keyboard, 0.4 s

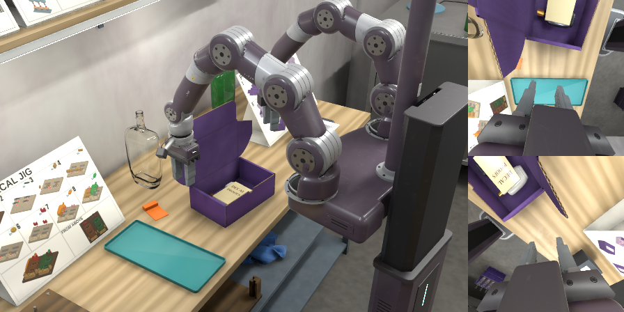R 116 902 1637, 0 100 0, -38 0 92, 41. L -152 909 1328, 0 100 0, 74 0 -68, 40. Base. Camera 1882, 0 53 85, 100 1 0

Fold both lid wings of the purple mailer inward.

R> a40 r5 w35 q23 L> a54 r7 w40
